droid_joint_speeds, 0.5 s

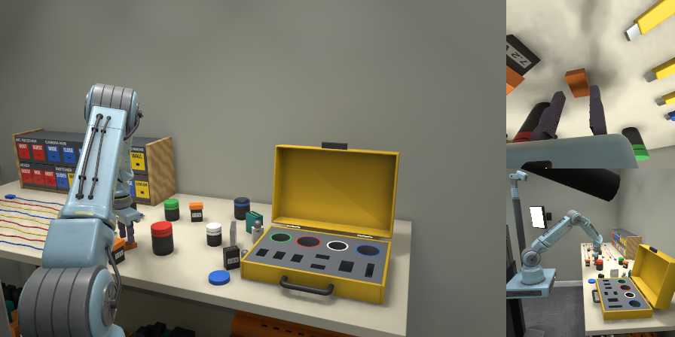R joints -23 47 16 89 -31 53 56, 543 309 39, 1 -1 -100, 42 91 0, 39. Torso joints 491. Base. Camera -336 -465 544, 89 37 -27, 38 -93 -2

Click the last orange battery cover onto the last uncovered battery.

[0.00, 0.06, -0.02, 0.04, 0.02, -0.12, 0.05, 0.46, 0.000, 0.000, 0.000, 0.000]
